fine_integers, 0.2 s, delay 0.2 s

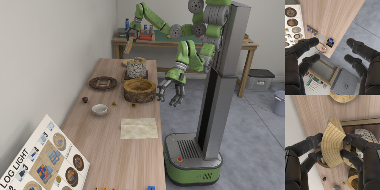R 530 -319 276, 31 -8 -95, -92 23 -32, 28, tips 19 -22 145, 18 22 145, -18 23 146, -18 -22 146. L 402 619 254, 37 46 -81, -87 -14 -48, 51, tips 18 33 147, 18 -33 147, -18 -33 147, -18 33 147. Base. Camera 606 1517 779, -9 -87 -48, -100 8 3
53015,-31866,27633,-18012,22965,-3756,2845,1911,-2204,14531,1842,2241,14531,-1842,2286,14554,-1842,-2190,14555,40211,61900,25375,-19969,15203,-134,5060,1843,3323,14659,1842,-3338,14670,-1842,-3338,14671,-1842,3336,14670,0,0,0

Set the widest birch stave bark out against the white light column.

53266,-31842,27546,-18022,22982,-3761,1371,1843,499,13235,1842,-1632,12458,-1842,-1666,12472,-1842,1827,12308,40501,61955,25265,-19978,15215,-110,5104,1843,3307,14657,1842,-3337,14694,-1842,-3337,14694,-1842,3337,14694,-1825,-221,-2
